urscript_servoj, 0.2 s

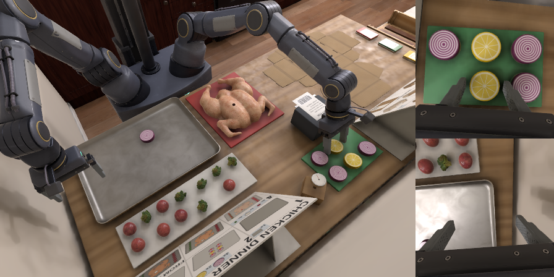R joints 14 20 -6 82 -18 72 -16, 460 -417 154, 0 0 -100, 0 -100 0, 110. L joints 7 63 -3 38 -15 56 -6, 740 315 28, 34 0 -94, 0 -100 0, 67. Torso joints 492. Base. Camera 905 -255 742, -51 28 -82, 56 83 -7
servoj([0.2480, 0.3450, -0.1086, 1.4235, -0.3064, 1.2651, -0.2716]) # right
rq_move(0) # right
servoj([0.1249, 1.1010, -0.0602, 0.6667, -0.2661, 0.9815, -0.1020]) # left
rq_move(101) # left
set_torso([0.492])
set_base([0.000, 0.000, 0.0000])

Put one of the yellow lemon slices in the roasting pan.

servoj([0.1269, 1.1040, -0.0598, 0.6629, -0.2658, 0.9810, -0.1037]) # left
set_base([0.000, 0.000, -0.0001])
